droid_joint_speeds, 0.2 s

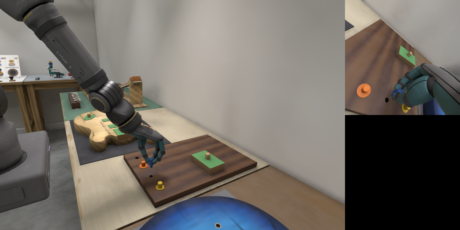R joints 41 14 21 135 36 -5 -40, 432 -124 70, 0 0 -100, 95 -33 0, 5, tips 13 30 105, 20 47 105, 5 49 105. Torso joints 576. Base. Camera 230 -580 368, 48 82 -32, 86 -50 2

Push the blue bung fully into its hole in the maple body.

[-1.68, -0.25, -1.59, -0.07, 0.29, 0.36, -0.06, 1.00, 0.001, -0.007, -0.001, 0.003, 0.007, 0.003, 0.001, 0.005, 0.003, 0.000, 0.000, 0.000, 0.00]
